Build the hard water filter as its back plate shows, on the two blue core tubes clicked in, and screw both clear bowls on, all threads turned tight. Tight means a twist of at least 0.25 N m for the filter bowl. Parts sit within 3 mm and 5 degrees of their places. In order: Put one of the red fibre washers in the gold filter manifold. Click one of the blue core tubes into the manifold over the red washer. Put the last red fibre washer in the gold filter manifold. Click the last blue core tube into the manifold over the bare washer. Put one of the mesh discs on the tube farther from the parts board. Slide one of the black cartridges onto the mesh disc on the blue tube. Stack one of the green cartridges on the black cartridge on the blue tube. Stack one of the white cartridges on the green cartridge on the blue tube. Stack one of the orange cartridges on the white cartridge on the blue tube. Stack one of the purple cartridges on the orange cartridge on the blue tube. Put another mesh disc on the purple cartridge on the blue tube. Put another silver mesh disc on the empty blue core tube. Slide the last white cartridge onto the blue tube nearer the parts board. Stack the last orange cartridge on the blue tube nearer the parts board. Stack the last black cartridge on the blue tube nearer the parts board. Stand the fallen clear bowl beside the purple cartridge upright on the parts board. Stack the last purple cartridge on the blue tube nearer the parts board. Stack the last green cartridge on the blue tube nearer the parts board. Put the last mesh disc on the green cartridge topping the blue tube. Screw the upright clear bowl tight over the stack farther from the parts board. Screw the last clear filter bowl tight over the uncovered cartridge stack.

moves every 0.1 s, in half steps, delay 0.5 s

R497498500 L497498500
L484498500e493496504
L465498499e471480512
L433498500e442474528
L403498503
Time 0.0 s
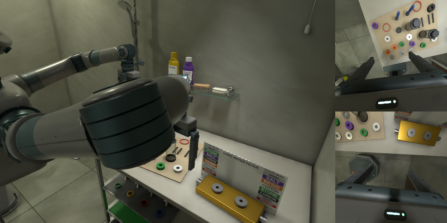C524 R509607388500600500575500434128e488527306 L452596497500600500575500434128e375547529

L381498504
L371498505
L371498502
L377498502
L397498501
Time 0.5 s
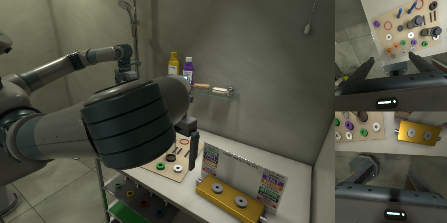C524 R509607388500600500575500434128e488527306 L443596497500600500575500434128e367544532

L419498499
L448498501
hold
L487498501
hold
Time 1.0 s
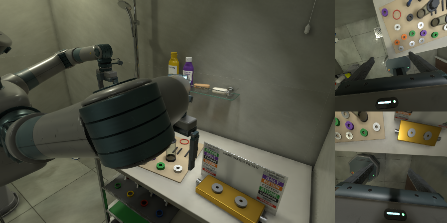C524 R509607388500600500575500434128e488527306 L419596498501600500575500434128e347544541

hold
hold
hold
L494498500
hold
L494498500
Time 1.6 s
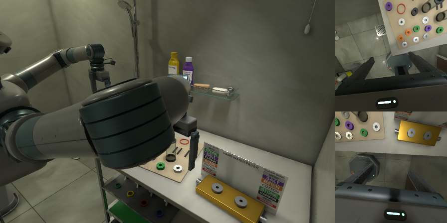C524 R509607388500600500575500434128e488527306 L413596498500600500575500434128e342545542

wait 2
R496496498 L496496498
R496490498e501490504 L496490498e497488500
R496476498e501478504 L497478500e497474500
R497460500e501462504 L497462500e497460500
R497444500e501450504 L497446500e500452500
R497434500e500442506 L496436501e501446499
R497440500e501442504 L497440500e501448499
R496444498e501444504 L497444500e500450500
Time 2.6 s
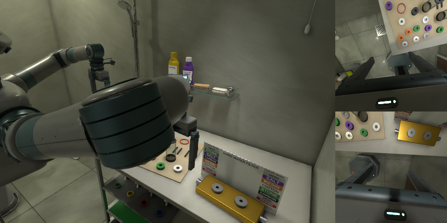C524 R509607388500600500575500434128e488526306 L412595497500600500575500434128e342543542

R496446498e501446504 L497446500e501450501
R497444500e501446504 L497446500e500450500
R497450500e504450504 L496450498e501454501
R497448500e504446504 L496448498e501452501
R496444498e504444504 L497444500e501448501
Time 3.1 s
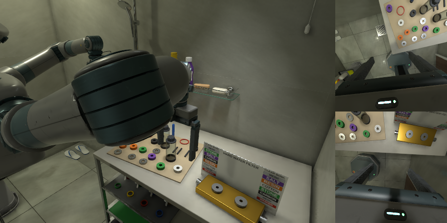C524 R509597388500600500575500434128e488517306 L412585498500600500575500434128e342534542

R496442498e501440504 L497442500e500444500
R496444498e501444504 L497446500e500448500
R497446500e501446504 L496448498e500452500
R497450500e502450506 L497450500e501454501
R497456500e504452504 L497456500e501458501
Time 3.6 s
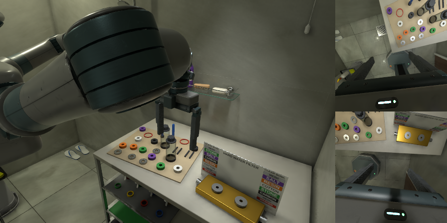C524 R509586388500600500575500434128e488507306 L412574498500600500575500434128e342524542

R497468500e507460505 L497468500e500466503
hold
hold
hold
hold
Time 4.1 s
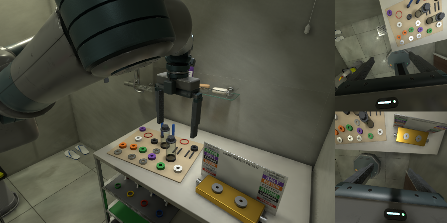C524 R509575388500600500575500434128e488496306 L412563498500600500575500434128e342512542

B502502503
B509510512
B519521525
B526529534
R493494517 B526529534
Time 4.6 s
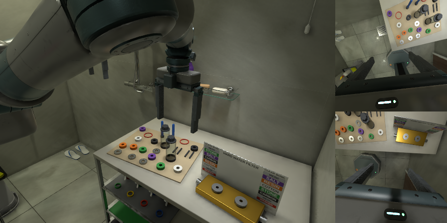C524 R509572388500600500575500434128e488491306 L412560498500600500575500434128e342508542

B519522525
B508510511
hold
hold
hold
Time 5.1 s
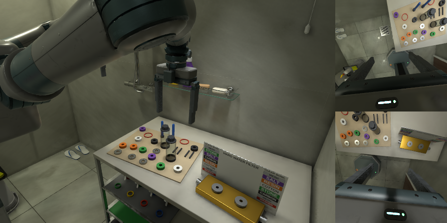C524 R508572407500600501579501439128e492490326 L404559510500600501579501439128e330508552

hold
hold
hold
hold
hold
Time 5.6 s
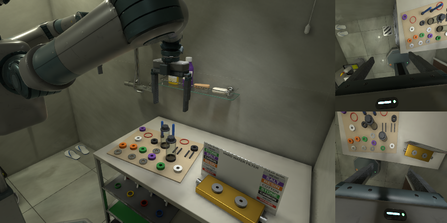C524 R505571421500600500582500443128e493492338 L397559520500600500582500443128e322507558

hold
hold
hold
hold
hold
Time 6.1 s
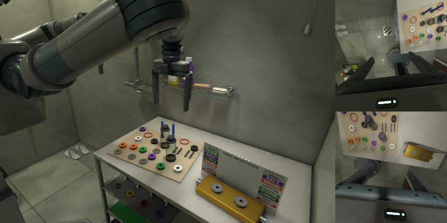C524 R505571424500600499582500443128e494491339 L396560523500600499582500443128e322508558

R497498497
R500500494503502500500
R506504492503506500500
R509508492504508502500
R513512491505510503500 L497498500
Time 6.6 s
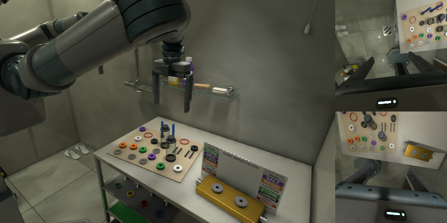C524 R506571423500600500582500443128e494491339 L397560521500600500582500443128e322508558

R515518490507514505500
R519524488508516506500
R521532487507518507500e511560479
R522538489508520509500e511570477
R523546490508520509500e513580478
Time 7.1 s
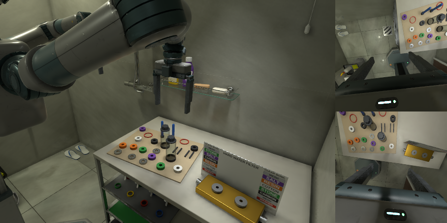C524 R507572422499600501581501441128e494493337 L397559521500600500582500443128e322508558

R520552496509520510500e512588481
R518560503509522513500e516596491
R514568509509522513500e517606498
R509576519509520516500e519616507
R502582530509518516500e517622517
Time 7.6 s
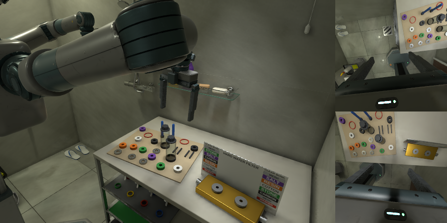C524 R512579420494600508572510431128e496508331 L397559521500600500582500443128e322508558

R497586542507516517500e522632531
R490588555505514517500e522634542
R481588573505510517500e522632558
R473586588503508516500e524626578
R466582600503504516500e523616592
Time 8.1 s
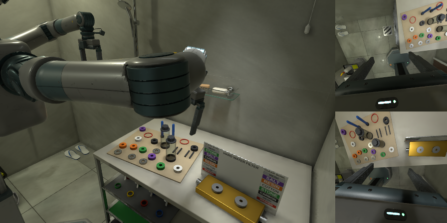C524 R516591421487598515561520423128e498523330 L397559521500600500582500443128e322508558

R458576612499500514500e522606606
R450568622499498511500e521594620
R444560630497496508500e519582633
R438550635497492505500e516568641
R435540638494490502500e512554650
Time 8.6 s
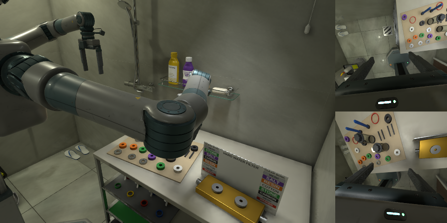C524 R513611435475594521549531419128e503554342 L397559521500600500582500443128e322508558

R432528638494488500500e508540653
R429518637493486495500e503526657
R431508633493486493500e498512657
R430506629494484490500e492502654
R432508625495484488500e487494648
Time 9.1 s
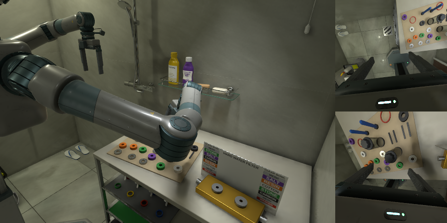C524 R503625460466592518549534419128e507570368 L397559521500600500582500443128e322508558

R436500615495484486500e483484638
R443484607497486481500e481472632
R446474596496488480500e477464625
R451470586497488479500e475460616
R457470578497488479500e472458607
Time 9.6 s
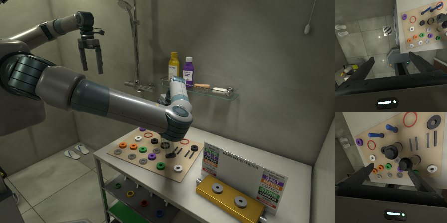C524 R491627485469595510557527422128e507572394 L397559521500600500582500443128e322508558

R465470572497490479500e471458597
R471472563498492480500e472458586
R474472555498492480500e473460575
R478474544500494482500e476464561
R481478536500494484500e477472552
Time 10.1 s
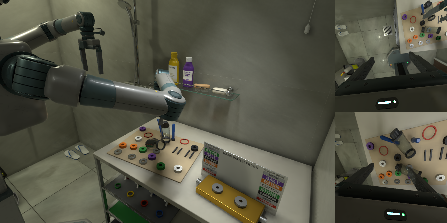C524 R479625509481598503568515428128e502565425 L397559521500600500582500443128e322507558

R486480526501496489500e482478540
R490486519501498492500e485482532
R494490511e490490519
hold
hold
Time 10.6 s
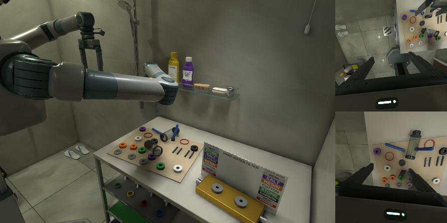C524 R473620521495600500573504432128e497557440 L397560521500600500582500443128e322508558

hold
hold
hold
R499496496
hold
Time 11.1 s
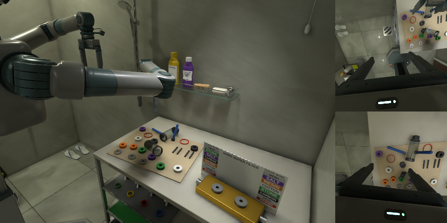C524 R471618525500600500574500433128e496555443 L397560521500600500582500443128e322508558

hold
hold
hold
R499518496499500499460
R499540496499500499460
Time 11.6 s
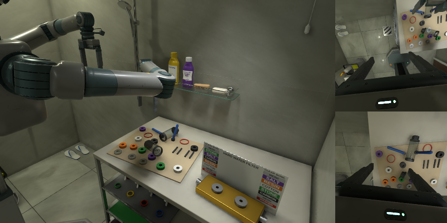C524 R471618525500600500574500433128e496555443 L397559521500600500582500443128e322508558

R497574497499498499460
R499596499500498500486
R499616499
R499620496
R499618496e479556500
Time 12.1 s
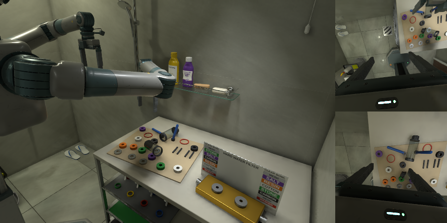C524 R472618525500600500574500433119e496555443 L397559521500600500582500443128e322508558

R497606497
R499584499
R499560499
R500534497
hold
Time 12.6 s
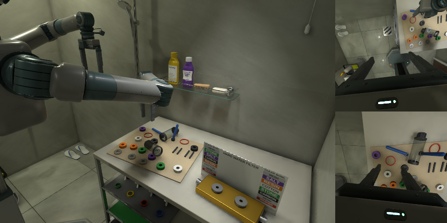C524 R472640524500600499575499434075e492568442 L397560521500600500582500443128e322508558

R499504499
R499500499
hold
hold
R497516500
